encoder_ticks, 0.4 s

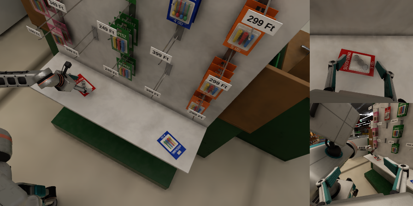R joints 96 41 -13 127 -73 87 -52, 453 -109 416, -27 95 -18, 95 29 11, 144. L joints -13 60 52 130 -157 83 24, 533 638 31, 52 29 -80, 50 -87 0, 105. Torso joints 45. Camera 600 -57 1057, 25 41 -88, 94 -30 12
3140,2510,1904,3491,1222,3036,1462,144,1904,2730,2642,3525,261,2990,2325,105,45

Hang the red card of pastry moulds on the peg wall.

3140,2510,1904,3491,1222,3035,1462,144,1905,2731,2641,3523,261,2989,2325,67,45
